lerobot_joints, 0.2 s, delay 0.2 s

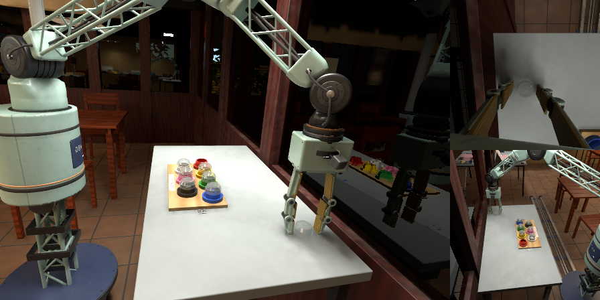R joints 36 65 64 0 51 62, 841 -588 14, 0 0 -100, -99 14 0, 68. Torso joints 220. Base. Camera 482 -1079 385, 24 92 -31, 97 -23 7
{"j1.pos": 35.9, "j2.pos": 64.8, "j3.pos": 64.0, "j4.pos": -0.2, "j5.pos": 51.2, "j6.pos": 62.5, "grip.pos": 39, "t1.pos": 220.0, "forward.pos": 0.0, "left.pos": 0.0, "turn_left.pos": 0.0}

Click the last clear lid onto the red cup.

{"j1.pos": 36.0, "j2.pos": 64.8, "j3.pos": 63.9, "j4.pos": 0.4, "j5.pos": 51.4, "j6.pos": 62.0, "grip.pos": 24, "t1.pos": 220.1, "forward.pos": 0.0, "left.pos": -0.2, "turn_left.pos": 0.0}
